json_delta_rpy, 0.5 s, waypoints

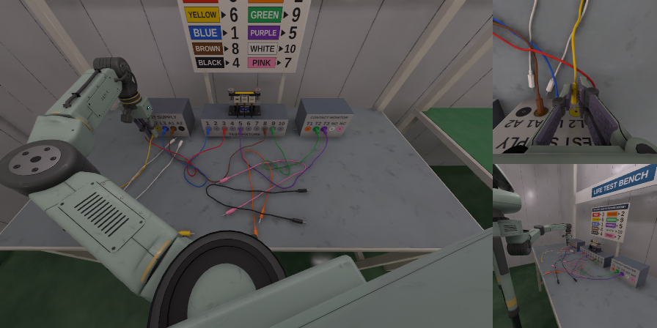R 844 188 67, 0 -1 -100, 32 95 -1, 11. Base. Head -18 52. Camera 228 -23 526, 59 -19 -79, -31 -95 0

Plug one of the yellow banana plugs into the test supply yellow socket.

{"arm": {"position": {"x": 5.1, "y": -1.1, "z": -6.2}, "rotation": {"roll": 0.4, "pitch": 0.0, "yaw": 0.5}, "grip": 0.00}, "base": {"forward": 0.1, "left": 0.0, "turn_left": 0.0}}
